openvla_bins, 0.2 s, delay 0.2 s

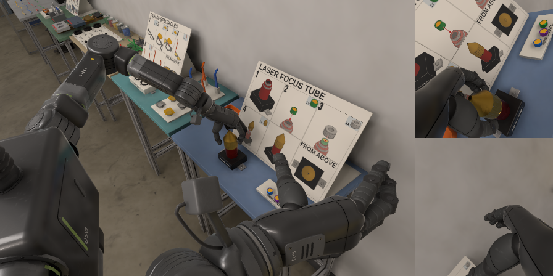R 149 35 358, 38 -52 76, 92 9 -39, 96, tips 15 -12 123, 21 106 124, 4 106 125, -13 107 122, -28 104 102. L 75 8 973, 13 74 66, -99 11 8, 50, tips 15 -14 125, 24 -79 126, 7 -79 126, -10 -40 66, -22 -39 59. Base. Camera 756, -14 -74 -66

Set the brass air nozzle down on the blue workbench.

128 128 128 128 128 128 255 128 128 128 128 128 128 128 128 128 128 128 128 128 128 128 128 127 128 135 163 160 134 128 128 128 128 128 128 128 128 128 128 128 128 128 128 128 128 128 128
